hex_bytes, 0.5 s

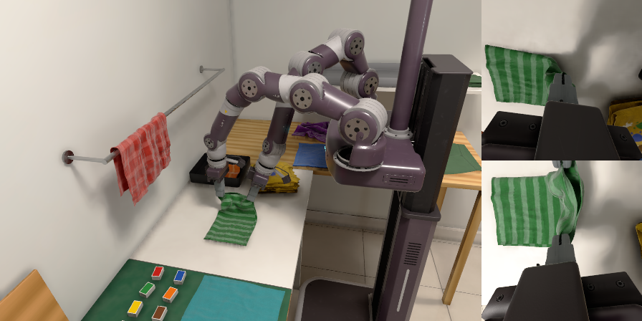R 4 710 1028, -37 93 4, 14 1 99, 2. L -112 711 1066, 0 100 0, 33 0 94, 2. Base. Camera 1565, -2 48 88, 100 5 0

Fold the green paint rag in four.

84B4F789D7C67F772FFFF7D04CE8657387F9822FFF800800800
